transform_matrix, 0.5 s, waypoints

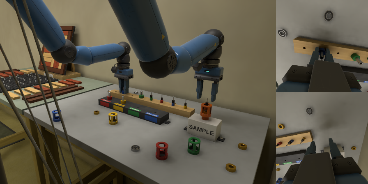R 583 -277 952, 0 0 -100, 0 -100 0, 46. L 583 168 893, 0 0 -100, 0 -100 0, 23. Base. Camera -171 -516 1203, 75 59 -30, 61 -79 0
right matrix: 1.000 -0.001 -0.002 0.583 -0.001 -1.000 -0.002 -0.277 -0.002 0.002 -1.000 0.952; gripper: 0.046
left matrix: 1.000 0.000 -0.001 0.583 0.000 -1.000 -0.001 0.168 -0.001 0.001 -1.000 0.893; gripper: 0.023
base: 0.000 0.000 0.000

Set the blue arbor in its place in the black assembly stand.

right matrix: 1.000 0.000 0.000 0.583 0.000 -1.000 0.000 -0.277 0.000 0.000 -1.000 0.952
left matrix: 1.000 0.000 -0.001 0.581 0.000 -1.000 -0.001 0.164 -0.001 0.001 -1.000 0.925; gripper: 0.000
